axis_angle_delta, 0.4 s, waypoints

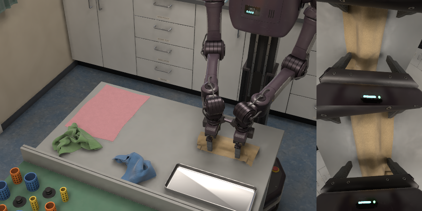R 449 -61 868, -19 0 -98, 98 3 -19, 107. L 443 56 868, -19 0 -98, -98 -3 19, 107. Base. Camera 1717 273 2069, -71 -33 -62, -42 91 -1

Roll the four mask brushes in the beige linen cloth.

right position: -0.2 -0.1 -0.2
left position: -0.2 -0.1 -0.2
base: 0.0 0.0 0.0
